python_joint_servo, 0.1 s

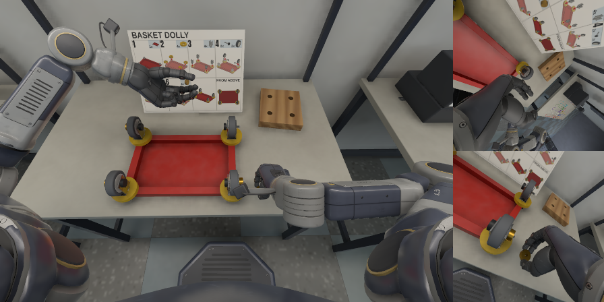R joints 49 62 -116 139 18 -94 96, 309 -99 70, -5 10 -99, 100 -4 -5, 19, tips 14 28 124, 24 62 125, 6 61 125, -10 43 56, -22 42 51. L joints 55 74 -68 92 114 -74 117, 502 91 288, 1 -100 0, -22 0 98, 31, tips 15 -24 124, 24 -70 125, 6 -70 125, -10 -40 66, -22 -39 59. Torso joints 551. Base. Head 0 57. Camera 103 1 598, 54 0 -84, 0 -100 0
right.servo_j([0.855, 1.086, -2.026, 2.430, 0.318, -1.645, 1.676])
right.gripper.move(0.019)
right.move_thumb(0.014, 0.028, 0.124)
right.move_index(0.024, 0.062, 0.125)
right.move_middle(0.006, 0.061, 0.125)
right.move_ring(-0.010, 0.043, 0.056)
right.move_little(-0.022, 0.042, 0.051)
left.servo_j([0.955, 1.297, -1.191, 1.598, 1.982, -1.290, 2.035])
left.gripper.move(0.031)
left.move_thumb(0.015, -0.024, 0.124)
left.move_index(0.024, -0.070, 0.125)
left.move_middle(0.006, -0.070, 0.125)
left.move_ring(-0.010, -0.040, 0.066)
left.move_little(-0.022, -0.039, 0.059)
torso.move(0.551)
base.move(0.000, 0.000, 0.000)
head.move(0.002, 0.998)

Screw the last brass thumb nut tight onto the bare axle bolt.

right.servo_j([0.967, 1.101, -1.816, 2.436, 0.562, -1.574, 1.605])
right.gripper.move(0.004)
right.move_thumb(0.017, 0.045, 0.119)
right.move_index(0.022, 0.052, 0.122)
right.move_middle(0.006, 0.052, 0.121)
right.move_little(-0.021, 0.041, 0.052)
left.servo_j([0.818, 1.349, -1.206, 1.452, 2.038, -1.330, 2.126])
left.move_thumb(0.015, -0.023, 0.124)
left.move_little(-0.021, -0.039, 0.059)
